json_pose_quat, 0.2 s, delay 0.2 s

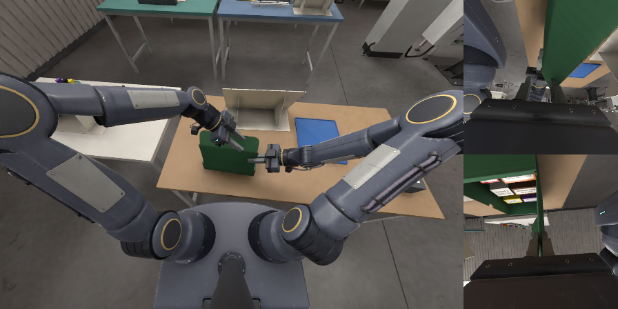R 355 -83 184, 18 89 -42, -98 20 -1, 6. L 357 -31 304, -11 -66 -75, 99 -15 -1, 38. Base. Head 0 60. Camera 39 0 776, 50 0 -87, 0 -100 0
{"right": {"position": [0.355, -0.083, 0.184], "rotation": [0.420, -0.536, 0.649, 0.338], "gripper": 0.006}, "left": {"position": [0.357, -0.031, 0.304], "rotation": [0.229, 0.709, 0.609, -0.273], "gripper": 0.038}, "base": [0.000, 0.000, 0.000], "head": [0.001, 1.050]}

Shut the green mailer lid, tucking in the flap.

{"right": {"position": [0.351, -0.081, 0.184], "rotation": [0.419, -0.546, 0.642, 0.337], "gripper": 0.029}, "left": {"position": [0.368, -0.036, 0.270], "rotation": [0.234, 0.708, 0.608, -0.273], "gripper": 0.047}}
